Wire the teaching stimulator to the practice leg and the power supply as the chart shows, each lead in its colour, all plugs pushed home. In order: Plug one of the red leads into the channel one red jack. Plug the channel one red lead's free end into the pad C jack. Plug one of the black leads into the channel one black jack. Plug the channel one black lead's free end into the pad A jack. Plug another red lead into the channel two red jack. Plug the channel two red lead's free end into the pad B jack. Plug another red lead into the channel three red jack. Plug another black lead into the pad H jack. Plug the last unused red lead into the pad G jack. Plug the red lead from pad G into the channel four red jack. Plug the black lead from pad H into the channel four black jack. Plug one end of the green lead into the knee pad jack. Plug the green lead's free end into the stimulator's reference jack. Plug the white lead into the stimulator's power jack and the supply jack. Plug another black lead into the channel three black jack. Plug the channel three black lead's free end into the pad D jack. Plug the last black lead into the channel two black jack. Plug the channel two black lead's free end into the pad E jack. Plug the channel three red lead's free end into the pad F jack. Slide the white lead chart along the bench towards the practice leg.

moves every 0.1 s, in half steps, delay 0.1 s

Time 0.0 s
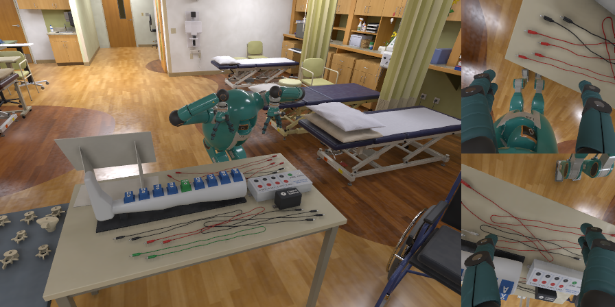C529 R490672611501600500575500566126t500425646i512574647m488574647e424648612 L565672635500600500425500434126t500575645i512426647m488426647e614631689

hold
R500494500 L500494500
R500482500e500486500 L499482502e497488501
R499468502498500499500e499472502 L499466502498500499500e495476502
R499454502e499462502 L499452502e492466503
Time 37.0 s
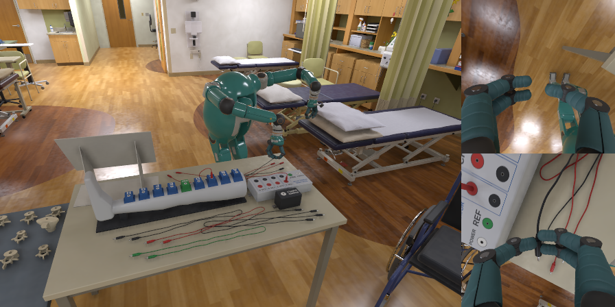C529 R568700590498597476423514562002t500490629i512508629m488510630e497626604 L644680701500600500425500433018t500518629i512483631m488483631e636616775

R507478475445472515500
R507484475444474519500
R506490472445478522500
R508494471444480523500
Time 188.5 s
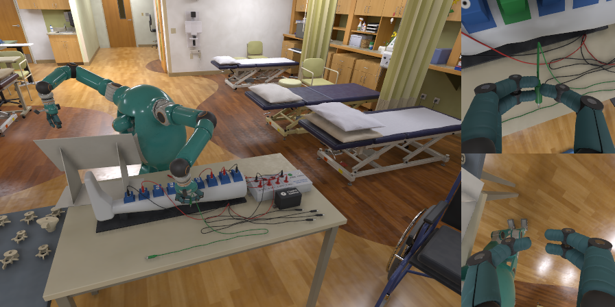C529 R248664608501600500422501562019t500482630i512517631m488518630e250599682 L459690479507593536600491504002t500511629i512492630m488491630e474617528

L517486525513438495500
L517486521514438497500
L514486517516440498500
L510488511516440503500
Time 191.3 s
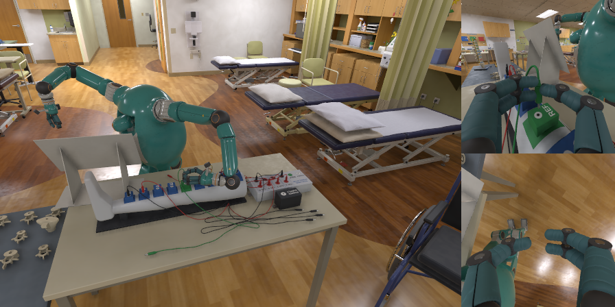C529 R248664608501600500422501562019t500482630i512517631m488518630e251599682 L446678512402497522521506597002t500511629i512492630m488491630e489622545

L503508499496500498500
L500508500
L500510500498500499500
L500512500
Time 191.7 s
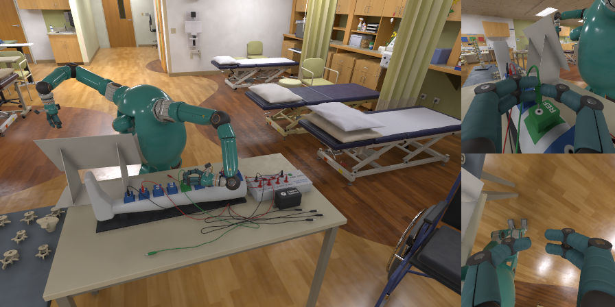C529 R248664608501600500422501562019t500482630i512517631m488518630e251599682 L447679512402498522522508597002t500511629i512492630m488491630e489623546

L498510499
L497508501
L497508501
L497508501
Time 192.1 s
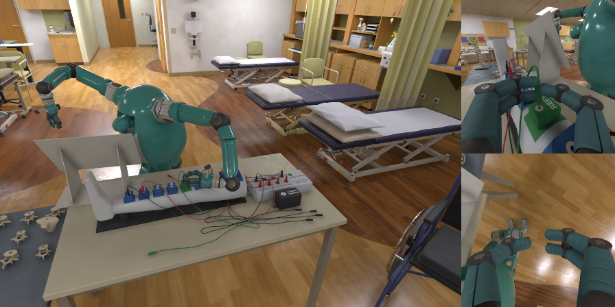C529 R248664608501600500422501562019t500482630i512517631m488518630e251599682 L446682512402498522522508597002t500511629i512492630m488491630e490626546

L498508499
L500512500
L503508499
hold
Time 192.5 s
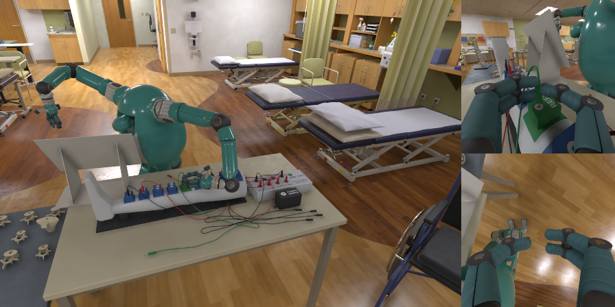C529 R248664608501600500422501562019t500482630i512517631m488518630e250599682 L446683512402498522522508597002t500511629i512492630m488491630e490627546

hold
hold
L503508499
L503514499
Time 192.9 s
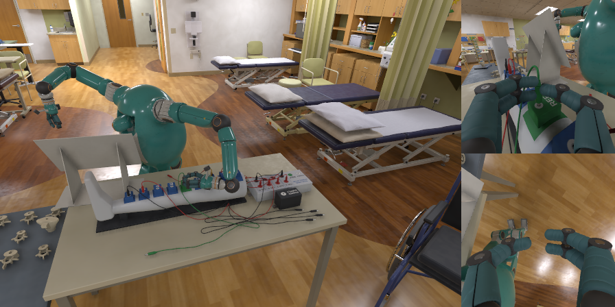C529 R248664608501600500422501562019t500482630i512517631m488518630e250599682 L446683512402498522522508597002t500511629i512492630m488491630e490628547

L503516499
L504518500
L504518500
L503516499
